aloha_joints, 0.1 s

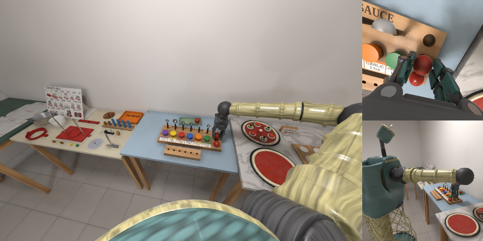R joints 133 82 29 118 -94 -72 66, 561 -517 86, 0 0 -100, -54 -84 0, 44. Torso joints 704. Base. Head -24 41. Camera 128 -38 741, 69 -31 -66, -41 -91 0
[2.321, 1.428, 0.515, 2.052, -1.633, -1.248, 1.155, 0.39, 0.704, 0.000, 0.000, 0.000, -0.420, 0.720]

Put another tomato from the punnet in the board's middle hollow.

[2.307, 1.417, 0.507, 2.048, -1.638, -1.233, 1.189, 0.38, 0.704, 0.000, 0.000, 0.000, -0.419, 0.720]
